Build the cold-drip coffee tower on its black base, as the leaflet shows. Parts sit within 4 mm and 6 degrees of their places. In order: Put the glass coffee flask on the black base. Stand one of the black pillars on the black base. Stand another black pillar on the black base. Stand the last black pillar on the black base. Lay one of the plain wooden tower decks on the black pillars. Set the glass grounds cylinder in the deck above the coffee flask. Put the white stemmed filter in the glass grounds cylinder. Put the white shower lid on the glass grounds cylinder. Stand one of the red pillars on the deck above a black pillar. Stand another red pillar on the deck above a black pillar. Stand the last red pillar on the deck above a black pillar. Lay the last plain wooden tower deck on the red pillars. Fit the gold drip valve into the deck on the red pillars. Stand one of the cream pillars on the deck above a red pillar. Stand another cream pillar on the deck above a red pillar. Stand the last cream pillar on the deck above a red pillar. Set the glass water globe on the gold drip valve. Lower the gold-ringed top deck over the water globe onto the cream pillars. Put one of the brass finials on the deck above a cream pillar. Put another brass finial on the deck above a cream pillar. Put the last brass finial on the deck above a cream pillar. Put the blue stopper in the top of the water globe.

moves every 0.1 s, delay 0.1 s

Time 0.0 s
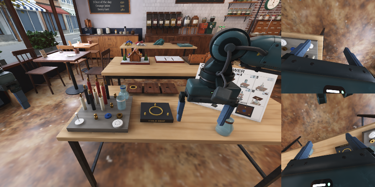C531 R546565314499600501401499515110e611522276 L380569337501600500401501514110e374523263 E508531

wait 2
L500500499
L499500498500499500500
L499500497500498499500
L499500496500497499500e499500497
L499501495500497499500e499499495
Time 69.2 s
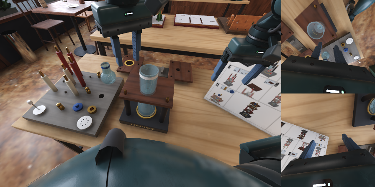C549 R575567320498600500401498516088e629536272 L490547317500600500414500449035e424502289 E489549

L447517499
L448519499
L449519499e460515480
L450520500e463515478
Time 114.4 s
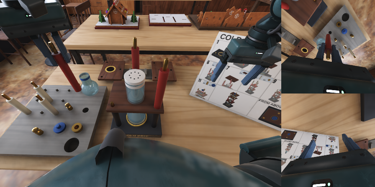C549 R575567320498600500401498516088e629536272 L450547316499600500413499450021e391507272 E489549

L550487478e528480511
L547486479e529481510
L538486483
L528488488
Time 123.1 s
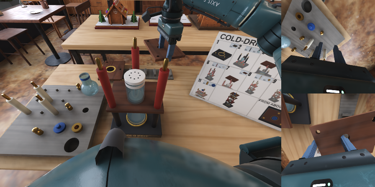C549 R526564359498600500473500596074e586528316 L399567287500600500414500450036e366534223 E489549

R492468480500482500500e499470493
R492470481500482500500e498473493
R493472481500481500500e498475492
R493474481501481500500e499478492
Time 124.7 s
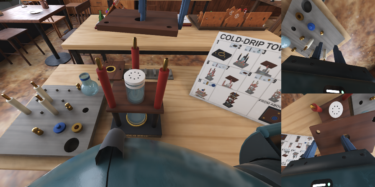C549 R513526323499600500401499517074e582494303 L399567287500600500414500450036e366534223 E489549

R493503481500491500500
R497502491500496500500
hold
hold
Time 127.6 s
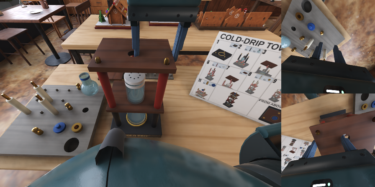C549 R510539308498600500400498503074e585496303 L399566287500600500414500450036e366534223 E489549

hold
R500499500
hold
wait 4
R499500500500500500514
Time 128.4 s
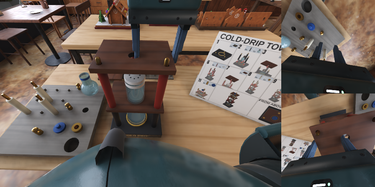C549 R510539308498600500400498503074e585497304 L399566287500600500414500450036e366534223 E489549

hold
hold
hold
R500498500 L502501500500500500518
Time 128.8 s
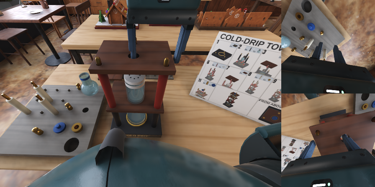C549 R509539308498600500400498503088e584497304 L399566287500600500414500450036e366534223 E489549

R500490500 L509507502
R502480500 L518515504
R507474502 L528523506
R515475504 L535528507
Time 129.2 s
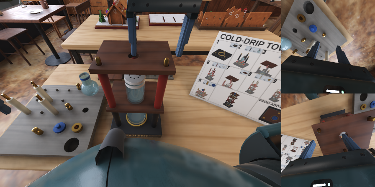C549 R510533308498600500400498503088e584496303 L404571288500600500414500450054e366534225 E489549

R531484507 L539531508
R545495510e536512487 L540532508
R551505512e541518485 L541532508500500499500
R551510511e540523485 L540531508
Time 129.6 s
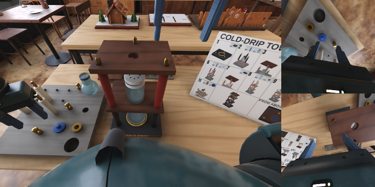C549 R525528311498600500400498503088e593497299 L420584291499600500414499450054e367534237 E489549

R551514511e538526484 L539531508
R551516511e536527482 L537529507
R551517511e532528481 L530523506
R550518511500500499500e529527479 L521517504
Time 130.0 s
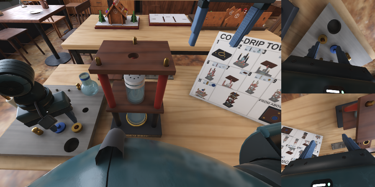C549 R547534316498600500400498503088e610508292 L437597294499600500414499450054e372536254 E489549

R549519511 L511508502
R546518510 L504502501
R538514508
R526510505
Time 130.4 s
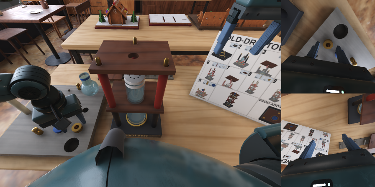C549 R567542321498600500400498503088e622520282 L441600295500600500414500449054e375538261 E489549

R513505503
hold
hold
R500500500
hold
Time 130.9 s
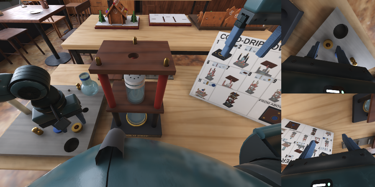C549 R573544322499600500400499503088e624524279 L441600295500600500414500449054e375538260 E489549

L499501500
L498507501
L497513503e500503500
L498517502e499504501
L500516501e500504501
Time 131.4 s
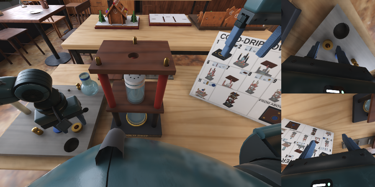C549 R573544322499600500400499503088e624524279 L440604296500600500414500449054e375538260 E489549

L500510500
hold
hold
L500500500500501499477
hold
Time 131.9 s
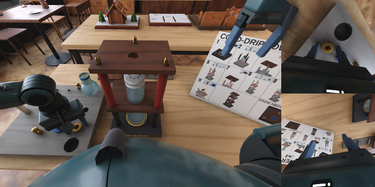C549 R572544322499600500400499503088e624524279 L440607296500600500414500449054e375539261 E489549

L500500500500500500500
hold
hold
hold
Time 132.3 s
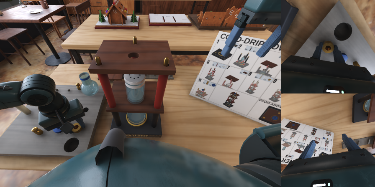C549 R572544322499600500400499503088e624524279 L440607296500600500413500450035e375540260 E489549

L500498500
L500489500
L500478501
L500464501
L501453501
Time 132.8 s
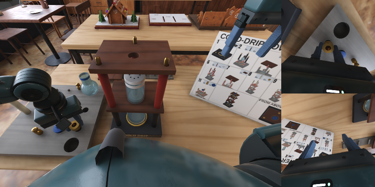C549 R572544322499600500400499503088e624524279 L440601296500600500413500450035e375538260 E489549

L503447501
L506445501
L508445503e508473507
L511446504e511472510
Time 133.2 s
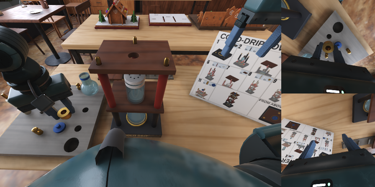C549 R572544322499600500400499503088e624524279 L442578297500600500413500450035e375529260 E489549

L514447505e514472512
L517448505
L520449506500499500500
L524451507
